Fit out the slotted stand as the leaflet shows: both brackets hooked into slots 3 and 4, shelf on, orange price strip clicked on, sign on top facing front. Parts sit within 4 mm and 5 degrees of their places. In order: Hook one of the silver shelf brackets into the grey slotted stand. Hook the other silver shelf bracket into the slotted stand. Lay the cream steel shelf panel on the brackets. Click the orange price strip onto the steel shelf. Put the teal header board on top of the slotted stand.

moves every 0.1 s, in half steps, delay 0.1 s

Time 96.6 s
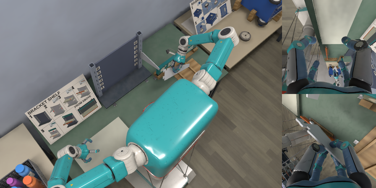C562 R554889497473583451590540519000t500497621i511500622m500504622r494500623e622802498 L434883360538587532407535514080t500547624i547500623m500453623r453500623e423793285

R417442457500518488500
R417446457502518488500
R415458459504520488500
R411472458507524491500
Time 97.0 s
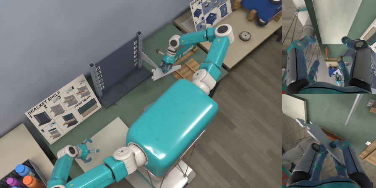C562 R538879489475586455594533509000t500497621i511500622m500504622r494500623e617802501 L434883360538587532407535514080t500547624i547500623m500453623r453500623e423793285

R409490458511530492500
R407504458513534492500
R405512456515536492500e404524522
R404514455517538492500e392526516
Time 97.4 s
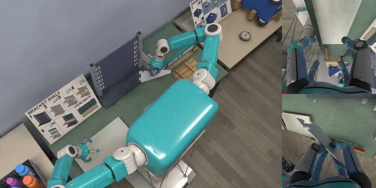C562 R518877480473591467596526492000t500497621i511500622m500504622r494500623e602807506 L434883360538587532407535514080t500547624i547500623m500453623r453500623e423793285

R404516455517538492500
R405518458517538492500
R405518458517538492500
R403516457517538492500
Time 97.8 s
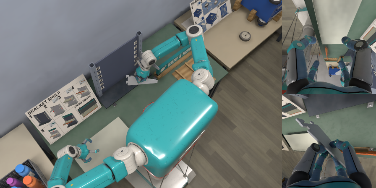C562 R497881472472595487592523469000t500497621i511500622m500504622r494500623e577814508 L434883360538587532407535514080t500547624i547500623m500453623r453500623e423794285

R403518457519538493500
R405518458519538493500
R405516456517538492500e371514428
R403516457517538492500
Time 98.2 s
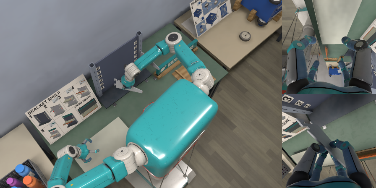C562 R476886463477597507582523447000t500497621i511500622m500504622r494500623e548821499 L434883360538587532407535514080t500547624i547500623m500453623r453500623e423794285

R407516462517534492500
R414514469515530494500
R428510483511524496500
R446504498509516497500
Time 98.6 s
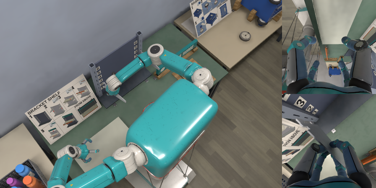C562 R456890456487596523567526430000t500497621i511500622m500504622r494500623e524823479 L434883360538587532407535514080t500547624i547500623m500453623r453500623e423794285

R467500507504508499500
R482498510
hold
hold
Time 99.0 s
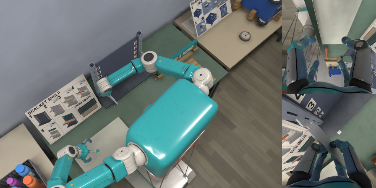C562 R447891456491596528562527426000t500497621i511500622m500504622r494500623e517823470 L434883360538587532407535514080t500547624i547500623m500453623r453500623e423794285

hold
R502496500
hold
R500496502
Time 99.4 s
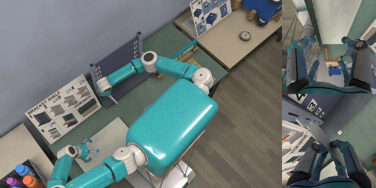C562 R447891457490596528562528426000t500497621i511500622m500504622r494500623e517823470 L434883360538587532407535514080t500547624i547500623m500453623r453500623e423794285

R498494502500500502500
R498494502
R497494504
hold
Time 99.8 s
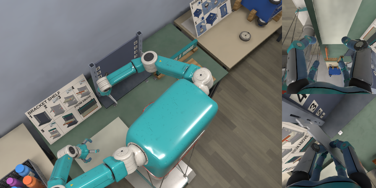C562 R446891457489596527562528426000t500497621i511500622m500504622r494500623e518823470 L434883360538587532407535514080t500547624i547500623m500453623r453500623e423794285

hold
hold
hold
hold
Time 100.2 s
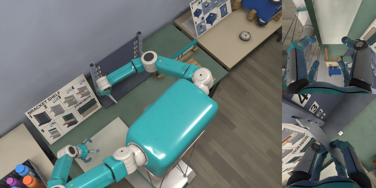C562 R446891458489596527562528426000t500497621i511500622m500504622r494500623e517823470 L434883360538587532407535514080t500547624i547500623m500453623r453500623e423794285

R500496500498500500500
hold
R500498502498498502500
R497498504
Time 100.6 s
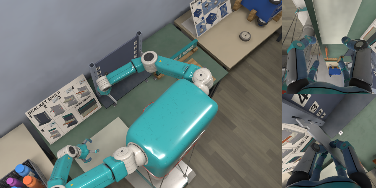C562 R446891458490596526562527426000t500497621i511500622m500504622r494500623e518823470 L434883360538587532407535514080t500547624i547500623m500453623r453500623e423794285

R495496505500500500500
R495494507
R495494507
R495496507
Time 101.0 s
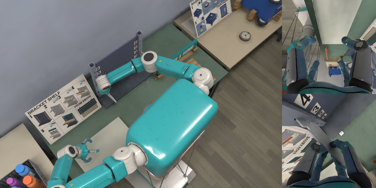C562 R445891459489596526562527426000t500497621i511500622m500504622r494500623e517823470 L434883360538587532407535514080t500547624i547500623m500453623r453500623e423794285

R495498503
R498500502
R500504500
R500506500
